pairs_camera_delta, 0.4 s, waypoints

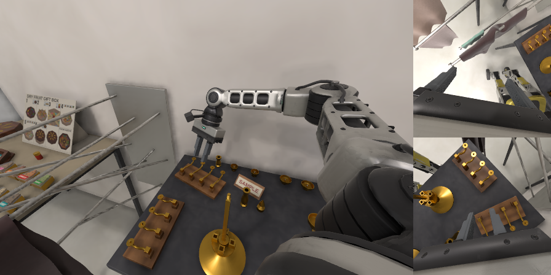R -23 65 568, -28 92 28, -67 -40 63, 33. L -420 177 26, -7 75 66, 92 -22 34, 110. Base. Head -42 33. Camera 560, 0 -84 -54

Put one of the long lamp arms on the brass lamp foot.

R: position x=+3 y=+88 z=+95 rotation rx=+0.9 ry=-11.0 rz=-7.6 | L: position x=+0 y=+0 z=+0 | base forward=+0 left=+0 turn_left=+0.0
